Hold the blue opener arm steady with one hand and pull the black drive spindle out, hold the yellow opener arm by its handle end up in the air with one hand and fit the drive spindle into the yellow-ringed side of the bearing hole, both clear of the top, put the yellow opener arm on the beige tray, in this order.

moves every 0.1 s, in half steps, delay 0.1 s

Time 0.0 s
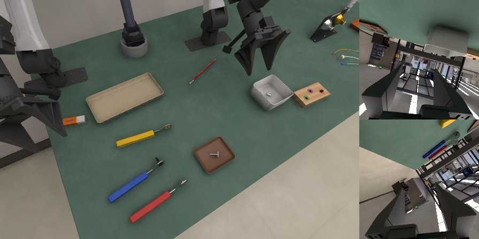C559 R430606297555545429583460539075 L565608359536542417590508542075

hold
R505500499499496502500 L498500496501500503500
R514500499500488504496 L492498490506500506496
R525500496498476508500 L478492478509500512500
R539496493494462515496 L463484464514502520495
R553490489486448520500 L444472446516506528500
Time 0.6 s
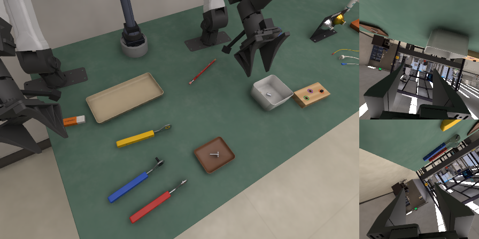C559 R431608297557547433582462543068 L562608357532547418591509541066

R564486487481436524497 L427468431520508537495
R569492490479426527500 L415476424525510545500
R571498491480422530496 L406486423529508550495
R571504493479420532500 L403496429532508552500
R570506495479418532496 L398504433534508553496
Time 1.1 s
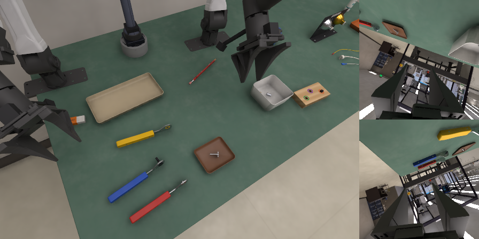C559 R443607293571552452565478573061 L549601341515560421590524535056

R568512499479418532500 L395510438534510553500
R566516499479418532497 L392514439533510554495
R563524500480420534500 L390520439535510555500
R558530497480420537496 L389524436535510555495
R553536497480422537500 L388530434535512555500
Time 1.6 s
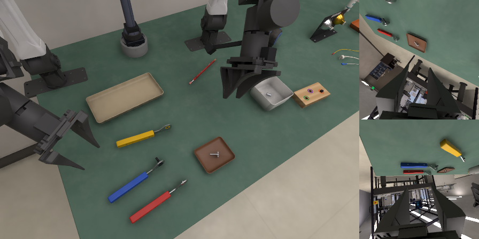C559 R454608290576561476533496594050 L534602328494572431585540535042

R550540497480420537497 L388534434535512555495
R549542499482420538500 L388538434535512555500
R548546501482420538496 L387544435535512555495
R548548498482420538500 L387550435533514554500
R543552498482420538496 L388556438534514553496
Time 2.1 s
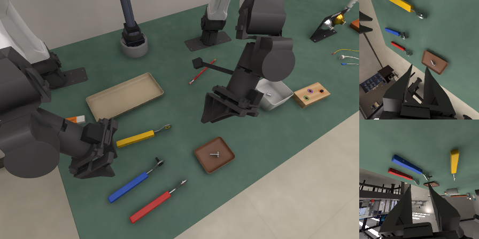C559 R468614287567574502485511598043 L516610311466577447572558538032

R539554497484422539500 L395558442532512552500
R533552499485428537500 L405556448531512546500
R521546503487438534500 L420546462528510540500
R510538506491452527500 L438532475521508531500
R499528506495466520500 L455518490516506524500
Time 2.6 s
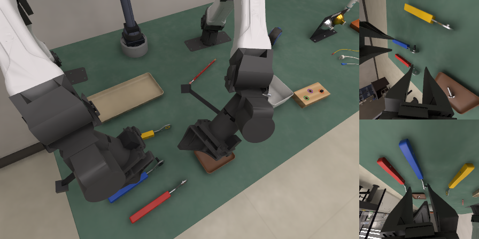C559 R476621285551585516450514585039 L503620300447574459562567542028

R494518503496478514500
L477502503509502512500
hold
hold
hold
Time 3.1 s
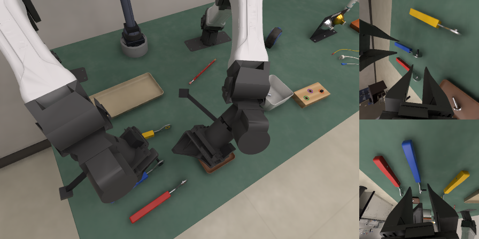C559 R475623286544588520440512579039 L500620299442572462558569544028

hold
R502508497 L486508501504502505500
R503514495503498502500 L482510494501502505500
R503520490511500502497 L479514485500502504500
R505536487518500501500 L470522475499502506500
R505548487522500502495 L464532467500502507500
R503554495523500504500 L460538462
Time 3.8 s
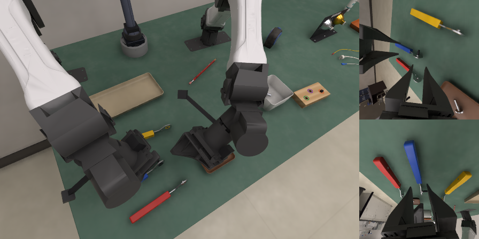C559 R476625284543587523440509580032 L498622298441572462557570543028

R497552501522500506500 L459540464502500508500
R497540505518498506500 L463534469
R499528506514498504500 L468526476
L475516480
R499512502507498500497
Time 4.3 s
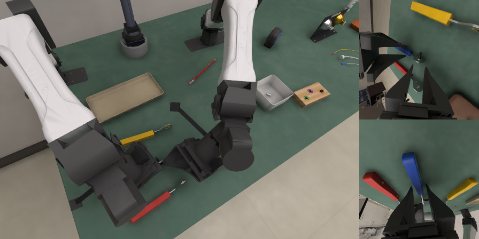C559 R476632284540587530440499580032 L493627293440571463556570544028

R500508500505500499497
hold
L488508493500502504500
R502510497504500498471
hold
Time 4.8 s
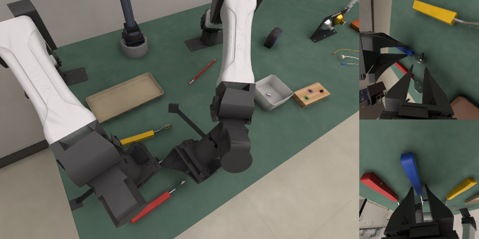C559 R476632284539587531440498580015 L493627292440571463556570544028

R501510498
L489510496
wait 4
L489520496502500501500
L486532496504498498497
L480544498505498496500
L474552501
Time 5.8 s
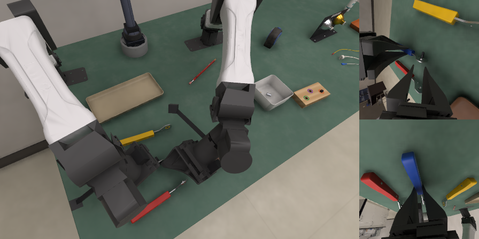C559 R476632284539586531440499580015 L492627292440571463556570544025

L474540501503498495500
L478524501500498496500
L480518507501498498500
L482516510504500500500
L483514513
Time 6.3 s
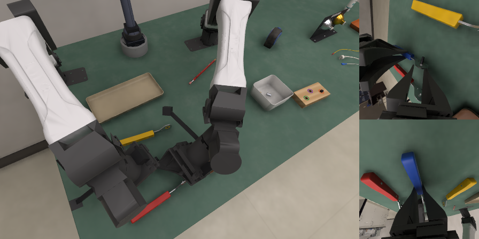C559 R476632284539586531440498580015 L489630292441571462556570544025

hold
L485508514504500500475
hold
hold
L488504512504502500500
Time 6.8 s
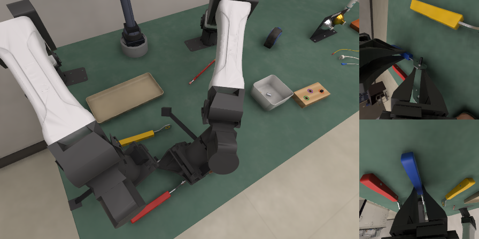C559 R475632284539586532440498580015 L489630292441571462556570544015

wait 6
R488530509507498509500 L509506493499498497500
R472548523513498517500 L526506476495494497500
R465552532516498521500 L540504461490492494500
R460550539519498523500 L547502451486490492500
R460550539519498523500 L547502449
L547502449
hold
hold
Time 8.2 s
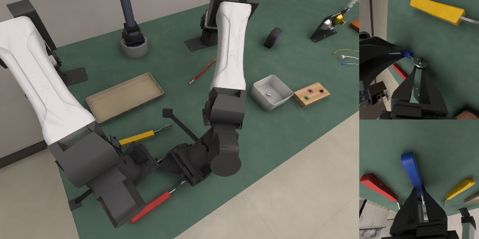C559 R475632285538587532440497580015 L492631289442571460556570544015

hold
hold
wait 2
R466550531516498521500 L528502472
R470550524514498520500 L535502468494496499500
R472550520513500517500 L535498468
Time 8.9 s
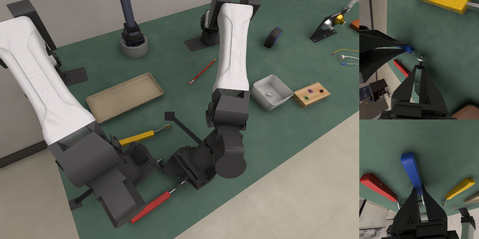C559 R475632285538587532440497580015 L493630288443571459557570543015

R474546517511500516500 L529492475500498500500
R483530506506500510500 L510480499508504502500
R492516498502500504500 L493468517514508504500
R495512497501500503500 L485474526
L486486527
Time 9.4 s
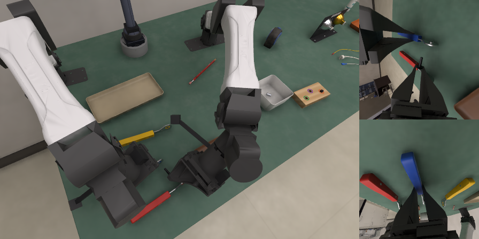C559 R475632285539586532440497580015 L497625283444569455556572541015

R494512499 L490504524514506504500
hold
hold
L497492510501504503500
R494510499502500504515 L501480514497504501500
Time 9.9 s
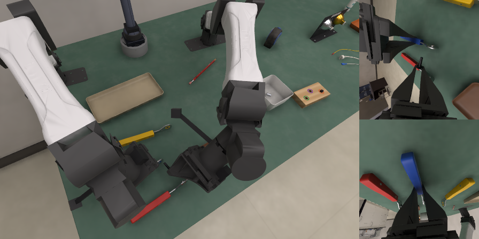C559 R475632284539586532440498580015 L496621285443571459556570544015

R495500497501500503500 L502466529497504494500
R498484496499500502514 L500446544498508485500
R500460496496500500500 L502408548490514473500
R502436501494502499500 L506378548483520462500
R499426518491508499500 L508376558483526455500
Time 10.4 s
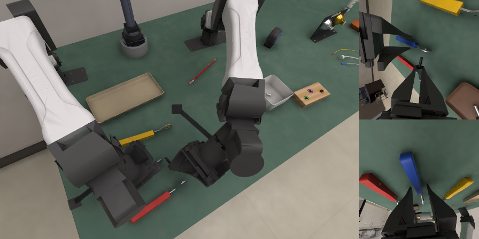C559 R475631285539586532440497580035 L497619290446575462561566544015

R492418542489516498500 L511392567485530447500
R484420574485526498500 L519428581494532443500
R477436605485534498503 L527464592502532438500
R481468614483540497500 L530490594506530439500
R487496604481544496500 L531500588505530440500
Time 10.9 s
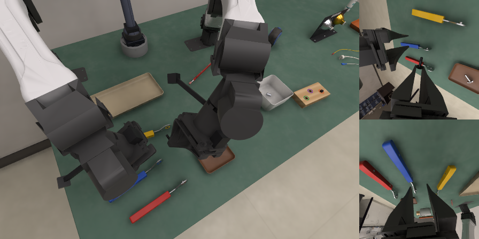C559 R472621294541587527446500584039 L497605298459583462580553529015

R494514573481542496500 L527498567502524450500
R503518541482536494500 L524492542495520462500
R511510509485528494500
hold
R512492484 L511484504493504489500
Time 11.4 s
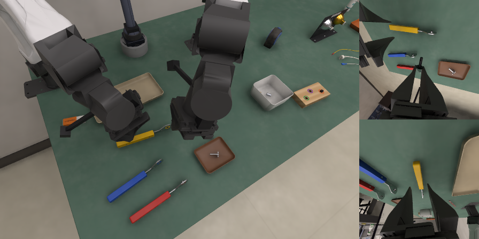C559 R469623313544589514462504592038 L500607309477592469594529519015

hold
hold
hold
hold
hold
